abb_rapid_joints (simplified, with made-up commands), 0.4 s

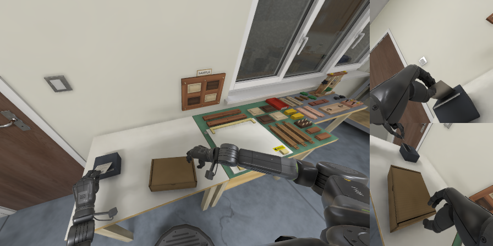R joints 41 53 -70 120 37 -43 27, 393 -112 129, 11 11 -99, 71 69 16, 37, tips 15 20 125, 23 72 126, 6 72 125, -10 40 66, -21 39 60. L joints -23 2 19 105 -17 17 27, 405 359 129, 87 16 -47, -47 -8 -88, 0, tips 15 -42 123, 24 -53 125, 7 -53 125, -10 -40 61, -21 -40 55. Torso joints 389. Base. Camera 72 -13 708, 73 -11 -67, -15 -99 0
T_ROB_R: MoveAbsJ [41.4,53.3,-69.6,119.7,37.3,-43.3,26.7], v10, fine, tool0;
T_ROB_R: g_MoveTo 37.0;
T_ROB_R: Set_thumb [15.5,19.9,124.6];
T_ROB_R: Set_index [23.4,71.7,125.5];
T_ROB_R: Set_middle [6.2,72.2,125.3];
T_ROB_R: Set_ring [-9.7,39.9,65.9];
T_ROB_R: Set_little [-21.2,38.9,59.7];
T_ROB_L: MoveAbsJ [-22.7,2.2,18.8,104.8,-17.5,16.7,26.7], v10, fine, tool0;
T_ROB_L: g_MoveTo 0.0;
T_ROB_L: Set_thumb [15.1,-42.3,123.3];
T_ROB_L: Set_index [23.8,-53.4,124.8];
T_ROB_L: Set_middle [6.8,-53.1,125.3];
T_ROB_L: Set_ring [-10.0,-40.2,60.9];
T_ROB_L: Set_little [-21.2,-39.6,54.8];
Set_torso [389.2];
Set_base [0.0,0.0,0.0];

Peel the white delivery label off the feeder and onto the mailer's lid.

T_ROB_R: MoveAbsJ [41.4,53.3,-69.6,119.8,37.2,-43.3,26.8], v10, fine, tool0;
T_ROB_R: g_MoveTo 21.9;
T_ROB_R: Set_thumb [15.5,31.2,122.6];
T_ROB_R: Set_index [23.4,64.3,124.5];
T_ROB_R: Set_middle [6.2,64.7,124.3];
T_ROB_R: Set_ring [-9.7,39.9,64.9];
T_ROB_R: Set_little [-21.2,38.9,58.7];
T_ROB_L: MoveAbsJ [-27.3,8.1,15.1,110.7,-16.1,15.2,30.4], v100, fine, tool0;
T_ROB_L: g_MoveTo 0.6;
T_ROB_L: Set_thumb [16.3,-50.9,120.4];
T_ROB_L: Set_index [22.4,-47.8,122.5];
T_ROB_L: Set_middle [5.5,-46.5,122.6];
T_ROB_L: Set_ring [-9.9,-41.2,56.9];
T_ROB_L: Set_little [-21.2,-40.6,52.8];
Set_base [-0.1,0.1,0.0];
